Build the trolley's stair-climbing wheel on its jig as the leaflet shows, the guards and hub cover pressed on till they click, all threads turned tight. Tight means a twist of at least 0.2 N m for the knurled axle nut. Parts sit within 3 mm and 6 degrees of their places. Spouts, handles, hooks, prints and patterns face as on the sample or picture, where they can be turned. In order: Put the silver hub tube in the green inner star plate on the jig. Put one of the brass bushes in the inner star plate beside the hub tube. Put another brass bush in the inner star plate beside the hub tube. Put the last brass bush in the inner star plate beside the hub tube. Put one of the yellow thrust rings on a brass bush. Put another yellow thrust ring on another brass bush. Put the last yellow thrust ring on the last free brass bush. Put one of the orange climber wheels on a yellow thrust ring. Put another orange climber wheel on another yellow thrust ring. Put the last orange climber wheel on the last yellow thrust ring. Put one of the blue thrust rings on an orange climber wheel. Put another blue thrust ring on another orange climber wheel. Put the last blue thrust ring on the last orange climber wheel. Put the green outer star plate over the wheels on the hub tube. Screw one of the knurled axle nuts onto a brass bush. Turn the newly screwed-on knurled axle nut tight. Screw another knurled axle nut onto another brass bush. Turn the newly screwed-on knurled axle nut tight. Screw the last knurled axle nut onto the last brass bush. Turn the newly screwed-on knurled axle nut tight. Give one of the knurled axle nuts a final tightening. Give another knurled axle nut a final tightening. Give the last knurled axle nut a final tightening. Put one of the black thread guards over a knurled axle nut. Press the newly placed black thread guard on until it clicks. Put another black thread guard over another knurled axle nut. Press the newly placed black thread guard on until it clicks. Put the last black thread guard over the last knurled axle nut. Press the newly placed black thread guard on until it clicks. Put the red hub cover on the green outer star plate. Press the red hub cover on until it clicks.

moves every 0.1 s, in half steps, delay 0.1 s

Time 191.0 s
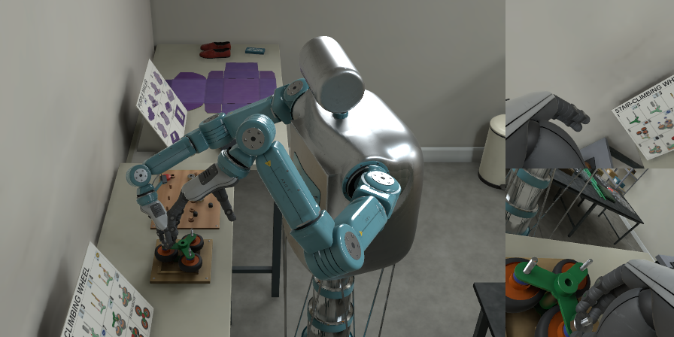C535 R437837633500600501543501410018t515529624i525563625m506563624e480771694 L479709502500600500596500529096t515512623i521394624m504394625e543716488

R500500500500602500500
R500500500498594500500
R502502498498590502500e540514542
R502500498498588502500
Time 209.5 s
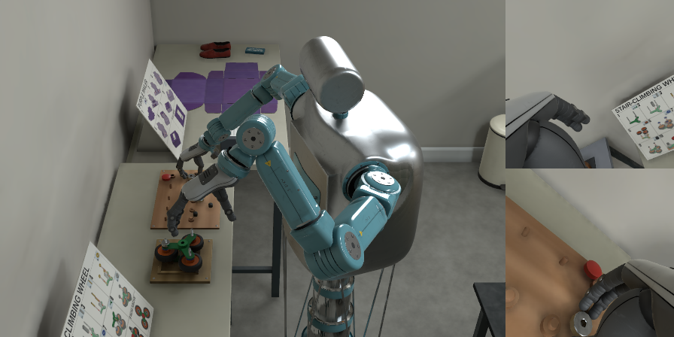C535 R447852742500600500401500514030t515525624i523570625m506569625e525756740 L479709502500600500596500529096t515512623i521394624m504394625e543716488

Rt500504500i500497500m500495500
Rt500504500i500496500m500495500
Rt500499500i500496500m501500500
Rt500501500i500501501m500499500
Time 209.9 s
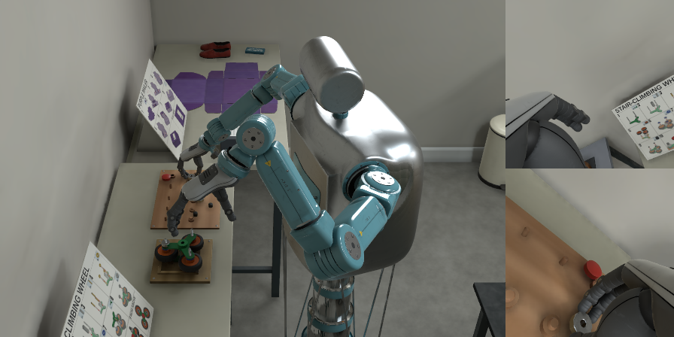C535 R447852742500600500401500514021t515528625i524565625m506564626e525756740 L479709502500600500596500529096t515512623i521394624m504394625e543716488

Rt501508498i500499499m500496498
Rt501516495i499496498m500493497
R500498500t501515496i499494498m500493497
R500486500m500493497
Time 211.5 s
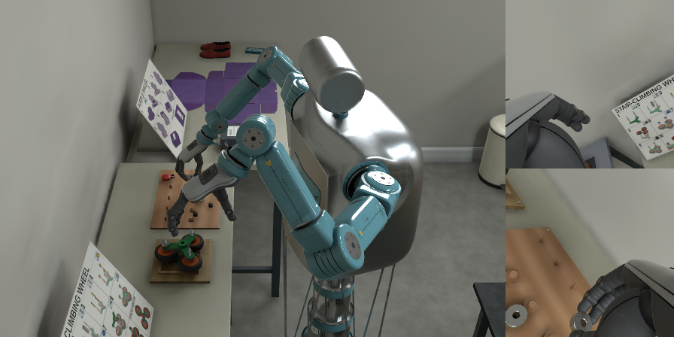C535 R449838718500600500407500462019t516530624i523565625m506563625e522741742 L479709502500600500596500529096t515512623i521394624m504394625e543716488

R507482427500462500500e502516498
R509482427500462500500t500514496e500512498
R507482427498462500500e489512495
R507482427498462498500e477504492
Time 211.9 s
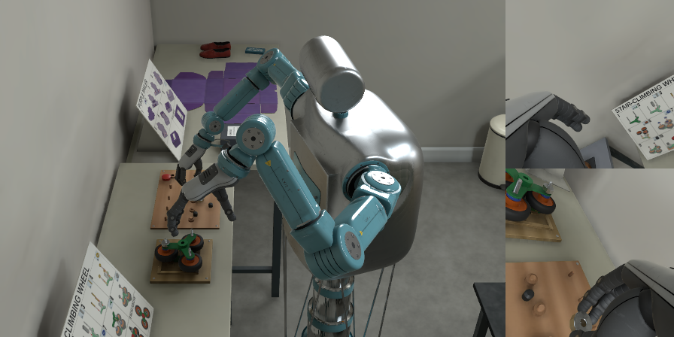C535 R451834703500600501422500438019t515530624i523565625m506563625e521743742 L479709502500600500596500529096t515512623i521394624m504394625e543716488

R505482427500462498500t500515496m500492497e479510492
R507484427500464500500t500516495
R505486427498464500500
R505484425498462500500
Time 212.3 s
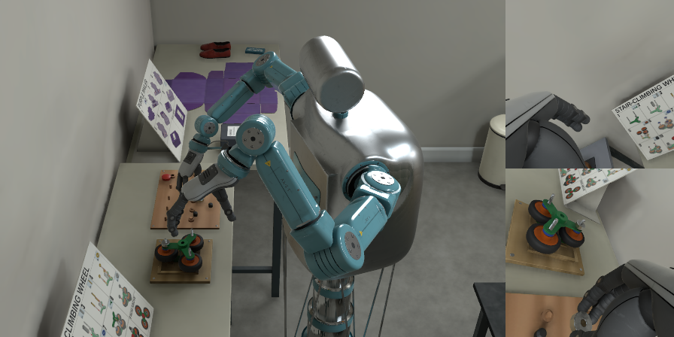C535 R452831687500600501441501419019t515530624i523565625m506563625e518750740 L479709502500600500596500529096t515512623i521394624m504394625e543716488

R505484425500462500500m500491497
R505484425500462500500
R505486427500462500500
R505488427500462500500
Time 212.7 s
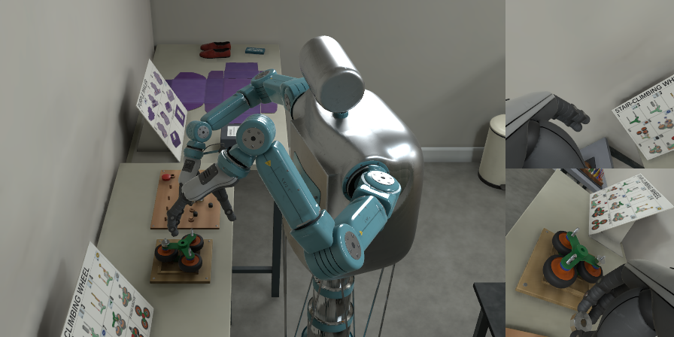C535 R454827671500600501467501406019t515530624i523565625m506563625e514762734 L479709502500600500596500529096t515512623i521394624m504394625e543716488

R507488427498464500500
R507490427498464500500
R506492431498462500500
R504494439500462500500
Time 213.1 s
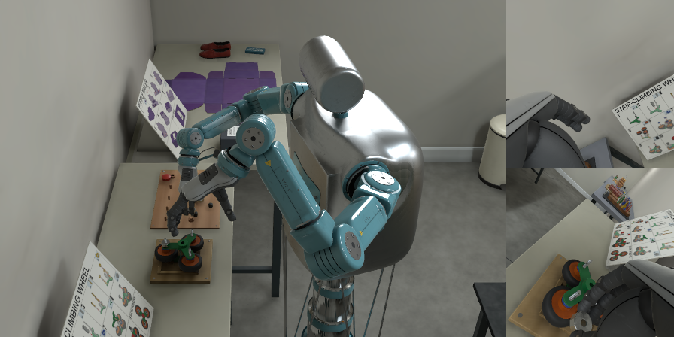C535 R455825655500600500494500400019t515530624i523565625m506563626e506772724 L479709502500600500596500529096t515512623i521394624m504394625e543716488

R503498447500464500500
R504502457500464500500
R503504472500470500500
R501502486500484500500t501517495m500490496
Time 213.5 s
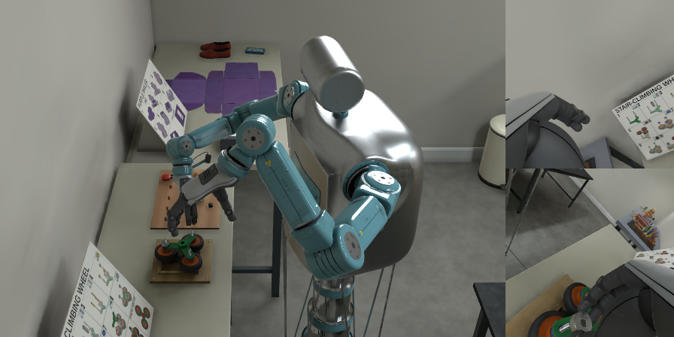C535 R456825645500600500521500402019t515530624i523565625m506563626e499776715 L479709502500600500596500529096t515512623i521394624m504394625e543716488

hold
hold
hold
R500512502496500504500
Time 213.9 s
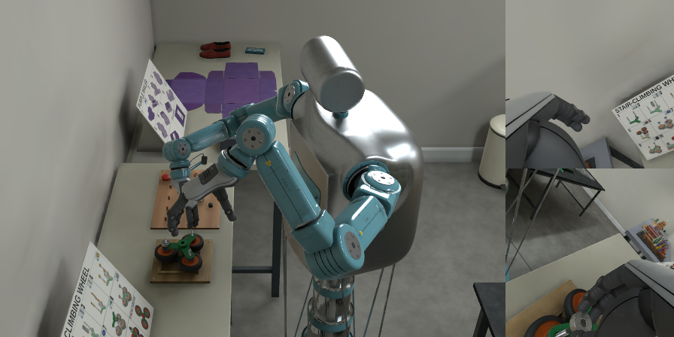C535 R456825644500600500525500403019t515530624i523565625m506563625e499777714 L479709502500600500596500529096t515512623i521394624m504394625e543716488

R500522504493500507500
R500526504495500507500
R502524502
R502524500
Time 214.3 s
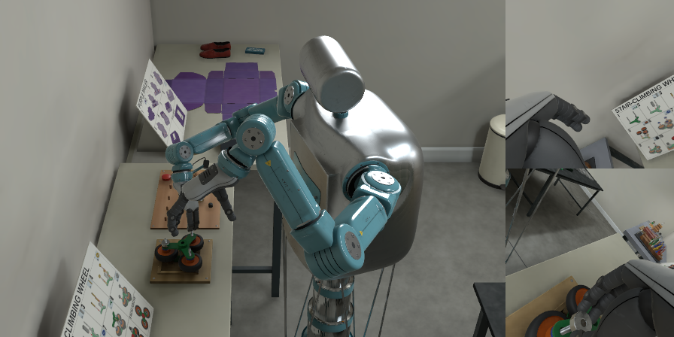C535 R456830645496600497525498403019t515530624i523565625m506563625e501778715 L479709502500600500596500529096t515512623i521394624m504394625e543716488

R500526500
R500526500
R500522500
R500514500
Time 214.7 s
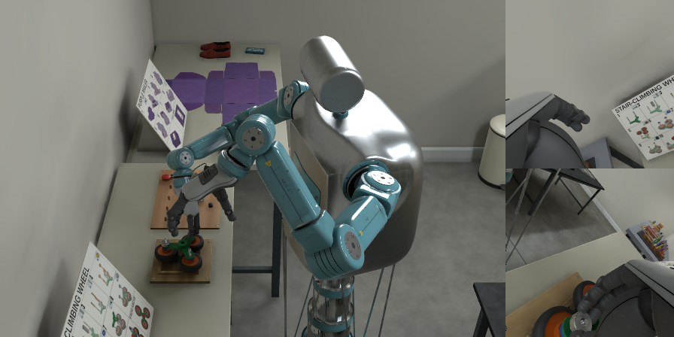C535 R456836644496600497525498403018t515530624i523565625m506563625e502780714 L479709502500600500596500529096t515512623i521394624m504394625e543716488

hold
Rt501518494i499493498m500489495
hold
R500502500500508500500
R502502500500546500500m499489495
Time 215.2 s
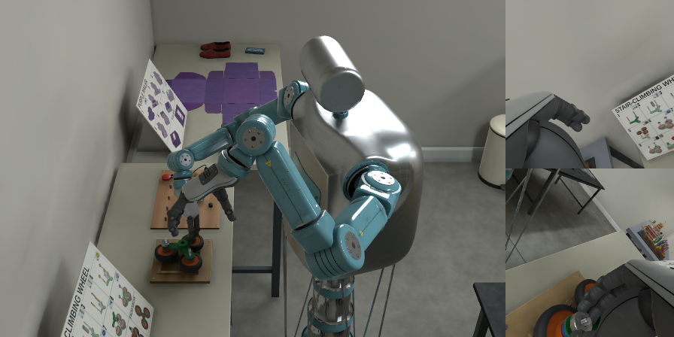C535 R456836644496600497525498403018t515530624i524565625m507563625e502780714 L479709502500600500596500529096t515512623i521394624m504394625e543716488

R504502500500586500500
R504502498500604500500e569516530
R504502498500608500500
R502502496498610500500e584564470
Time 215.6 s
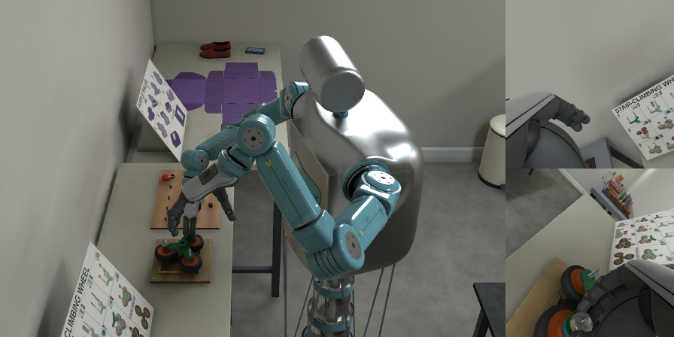C535 R456836644495600501466499406018t514530624i524565625m506563625e515783719 L479709502500600500596500529096t515512623i521394624m504394625e543716488

R500500496498612500500
R500500498498616502500
R498500498500616502500
R498500498500616502500t503519494i499494499
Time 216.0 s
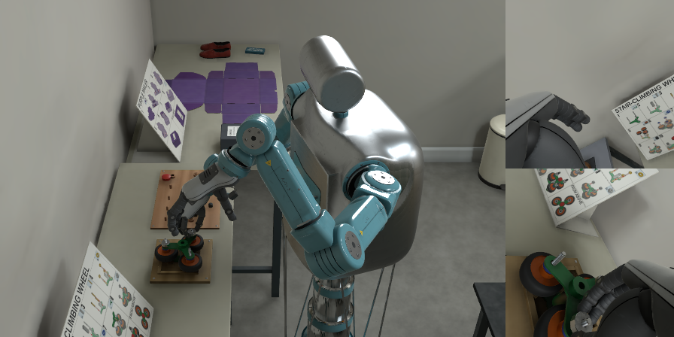C535 R456836644496600503413498451018t514530624i523564624m506563625e528796708 L479709502500600500596500529096t515512623i521394624m504394625e543716488

R498500500500614500500e523548365
R498500500502614500500e476522398
R498500500502614500500e453508410
R496500500502614502500
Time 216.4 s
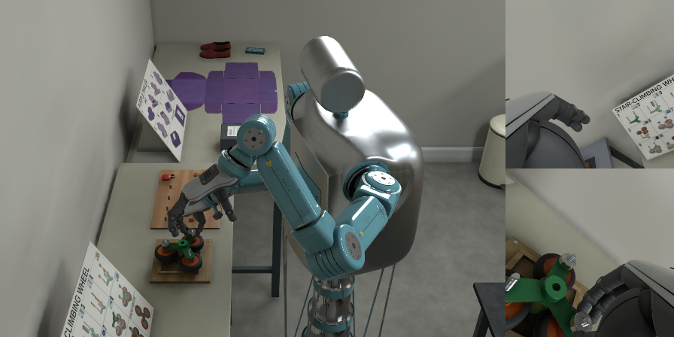C535 R456836644501600505409499541018t515530624i523564625m506563625e530807677 L479709502500600500596500529096t515512623i521394624m504394625e543716488

R496500500502610502500
R498500500502574502500
hold
R498500502500506500500
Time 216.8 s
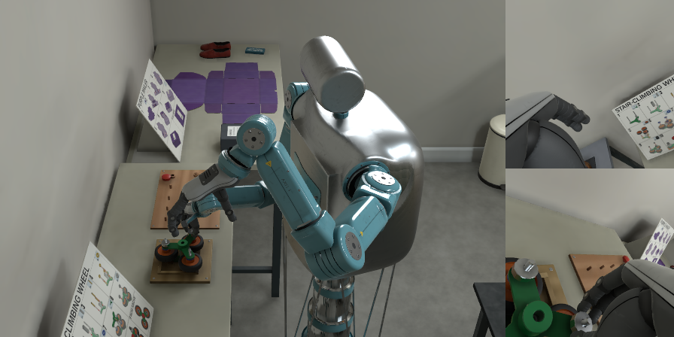C535 R456836644503600504450498587018t514530624i523564625m506563625e526806661 L479709502500600500596500529096t515512623i521394624m504394625e543716488

hold
Rt503515496i499495499m500492497
R498500502496500504500t501506499i500498500m500497499
R500500502493496507500t500499500i500501500m500501500
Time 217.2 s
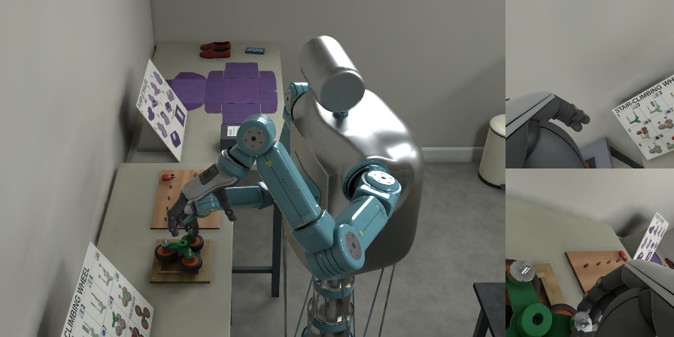C535 R456836644503600504451498587019t515530624i523564625m506563625e526806661 L479709502500600500596500529096t515512623i521394624m504394625e543716488

R500500502492466505500t500499500m500501500
R498500502496432500500t500499500i500502500m500502500
R498502502500408500500t500498500i500503500m500502500e517500611
R500502500500394500500i500502500m500502500
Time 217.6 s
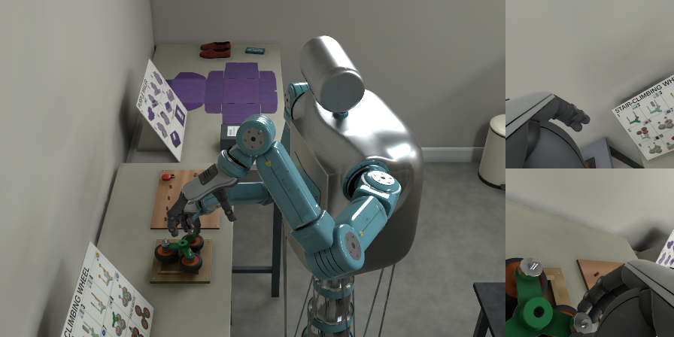C535 R456836644500600500425500566024t515527625i524566625m506565625e530807675 L479709502500600500596500529096t515512623i521394624m504394625e543716488

R502500500498388500500t499499499e497472641
R502500500498388500500t499500499
R502500500500388498500m500502500
R500500500498388498500
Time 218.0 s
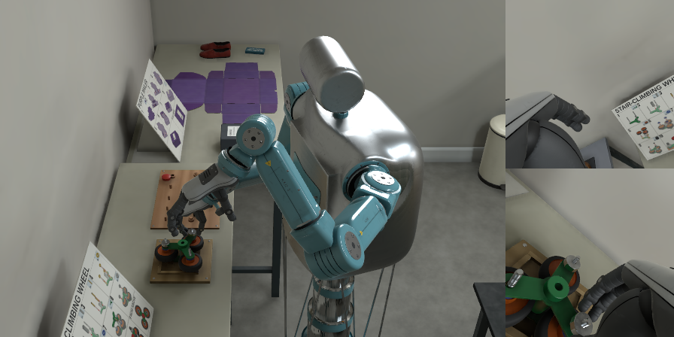C535 R456836644500600501400500501026t515525624i524567625m506566625e529802697 L479709502500600500596500529096t515512623i521394624m504394625e543716488

R500500500498386498500t501500501i500501500
R500500500498388498500
R498498502498392498500
R496498502498396498500e418426524
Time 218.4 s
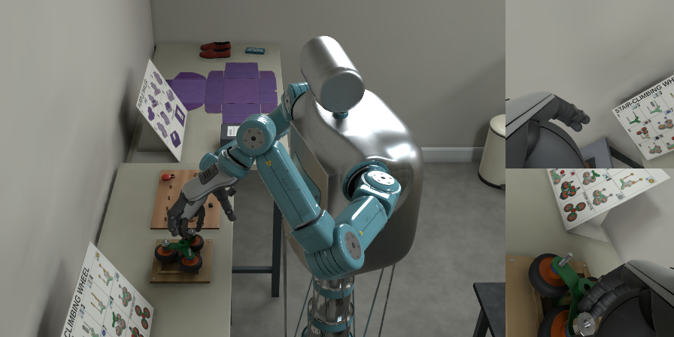C535 R457837644500600501439501421028t515525625i524568625m506568625e512781720 L479709502500600500596500529096t515512623i521394624m504394625e543716488

R496498504498398500500e423446497
R496498502498396500500
R496498500498392498500
R498498498498390498500
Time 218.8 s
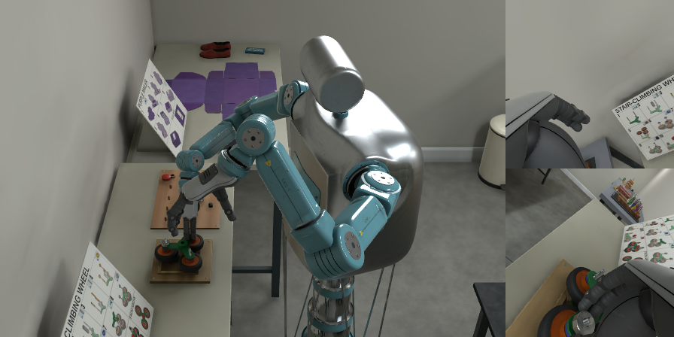C535 R456837644500600501511501401028t515526625i524568625m506568625e498775715 L479709502500600500596500529096t515512623i521394624m504394625e543716488

R498498498500388498500
R500498498500386500500
R500498500500386500500
R500500500502388500500
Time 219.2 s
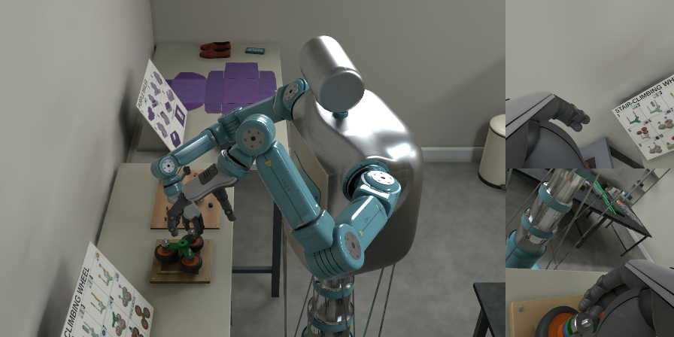C535 R456836644500600499580499440028t515525625i524568625m506568625e485775698 L479709502500600500596500529096t515512623i521394624m504394625e543716488

R498500500502388500500e454482422
R498498498502388502500e454464436
R498498500502416502500e464462457
R498498502502460500500
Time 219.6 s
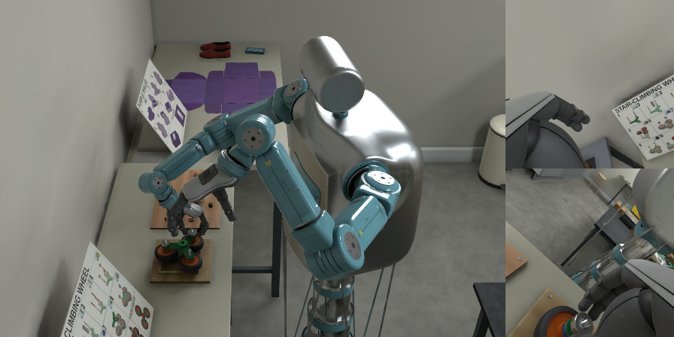C535 R456836644500600499599500516028t515525625i524568625m506568625e476769686 L479709502500600500596500529096t515512623i521394624m504394625e543716488

R500500502502490500500
hold
Rt500502500
Rt500506500i500496500m500495500
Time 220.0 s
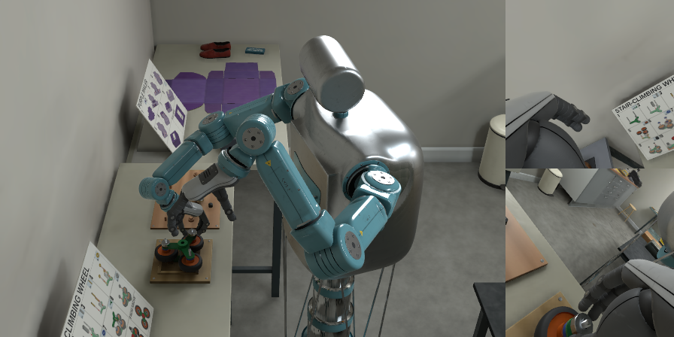C535 R456836644500600500597500525027t515526625i524568625m506568625e476769685 L479709502500600500596500529096t515512623i521394624m504394625e543716488

Rt500506500
Rt500501500i500496500m500495500
Ri500496500m501500500
R502500500500524500500i500495500
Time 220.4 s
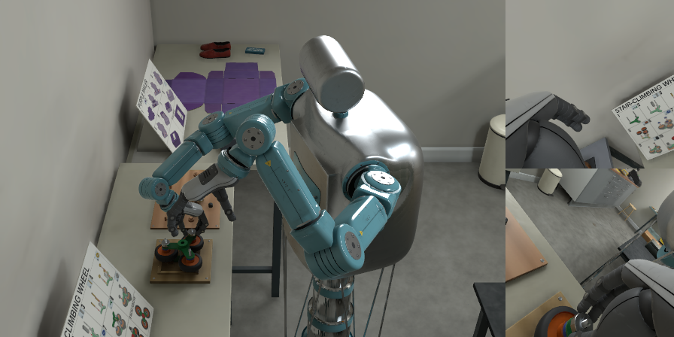C535 R456836644500600500597500525022t515527625i524564625m506565626e476769685 L479709502500600500596500529096t515512623i521394624m504394625e543716488

R500500500500560500500t500504499i500500499m500498499
R500502500500588500500t501512497i499498499m499494498
R500502500500602500500t502518495i499496498m499492497
R500500500500610500500t502517495i499494498e538504583
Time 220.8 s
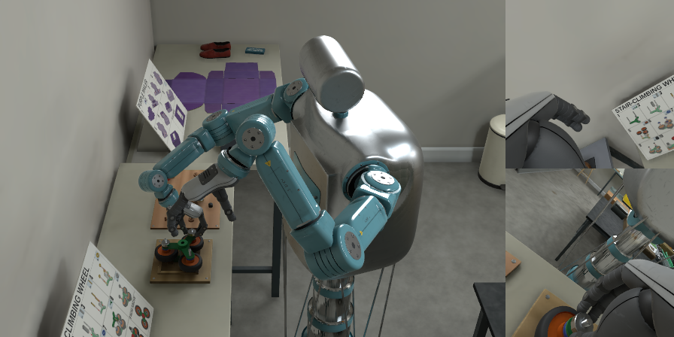C535 R456836644500600501595500469019t515529624i524564625m506564625e480771694 L479709502500600500596500529096t515512623i521394624m504394625e543716488

R502500500500612502500t502518495i499492498m500492497
R502500500498612502500t502519494i499491498m500491497
R500500500498612500500t502520494
R500500500498608500500
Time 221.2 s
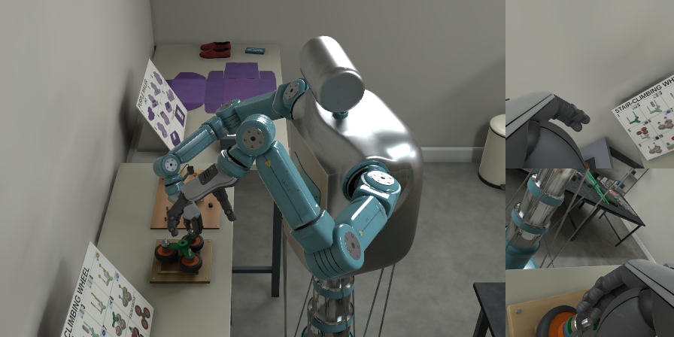C535 R456836644500600501541501409018t515530624i524563625m506564625e491770713 L479709502500600500596500529096t515512623i521394624m504394625e543716488

R500500500500602502500m500491496e546476564
R502502500500598502500
R502502498498594500500e551512533
R502500496498592500500e571554511
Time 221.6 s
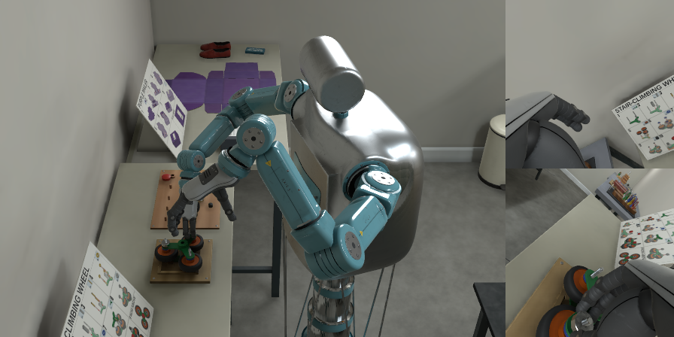C535 R456836644500600501470501404018t515530624i524563625m507564625e501768723 L479709502500600500596500529096t515512623i521394624m504394625e543716488

R502500496498600500500e585586486
R500502498500608500500
R498500500500614500500e577600439
R498500500500616502500t504520493i498492497
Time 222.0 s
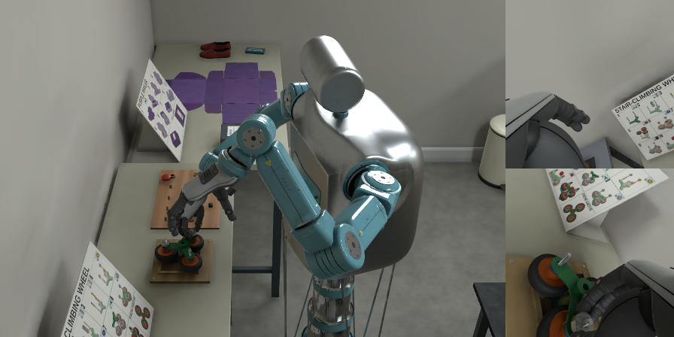C535 R456836644501600500413501451018t514530625i524563625m507564625e518787717 L479709502500600500596500529096t515512623i521394624m504394625e543716488

R498500500500616502500
R498500500502614500500
R498500500502614500500e513558366
R498500500502614500500
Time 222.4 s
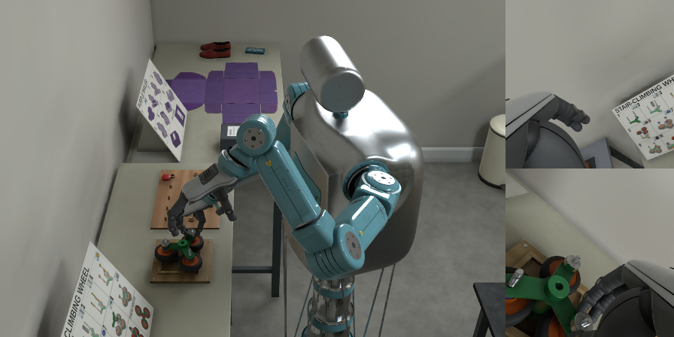C535 R456836644500600499405500532018t516529624i524563625m507563625e526803692 L479709502500600500596500529096t515512623i521394624m504394625e543716488

R498500500502614500500
R500498500502608500500e478508376
R500498498502572500500
hold
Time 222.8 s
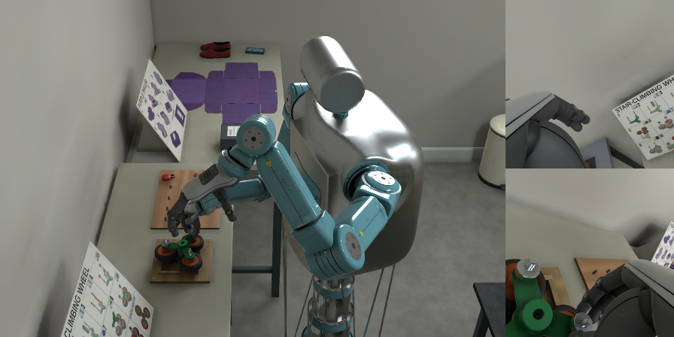C535 R456837644499600500449500586018t515529624i524562625m507563625e524806669 L479709502500600500596500529096t515512623i521394624m504394625e543716488

hold
R500498500500500498500
hold
Rt502517495i499493498m499494498
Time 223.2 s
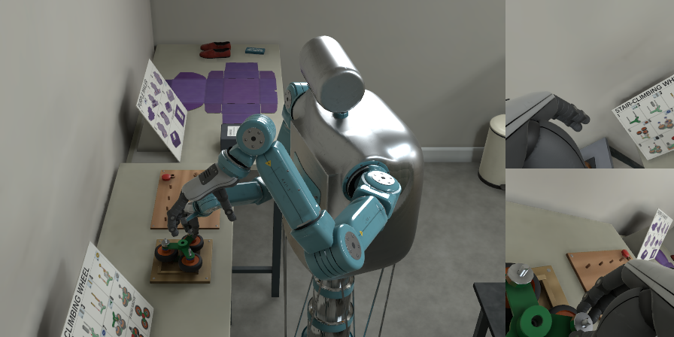C535 R456836644499600500451500587018t516529624i524563625m507563625e524806668 L479709502500600500596500529096t515512623i521394624m504394625e543716488

Rt501507498i500497499m500498499
R500500500502494498500t500499500i500501500m500501500
R500500500502464498500t500499500
R500500498500426498500t500499500i500502500m500502500
R502500498500400498500t500499500i500503500m500503500e513490613
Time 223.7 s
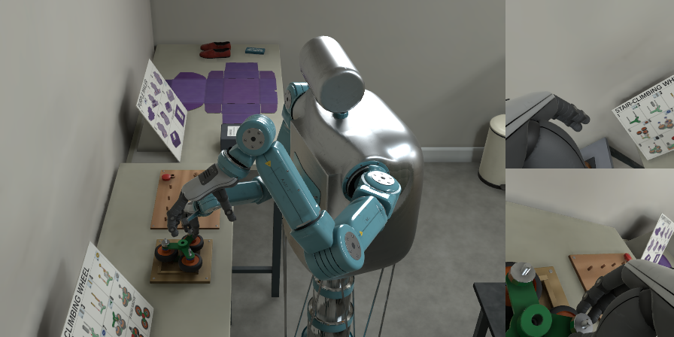C535 R456836644499600500437499577022t516526625i524563625m506564625e525806676 L479709502500600500596500529096t515512623i521394624m504394625e543716488

R502500500500390498500t499498500i500503500m500503500
R504502500500386498500
R504502498500384498500t499499499
R504502498500384498500e464424624
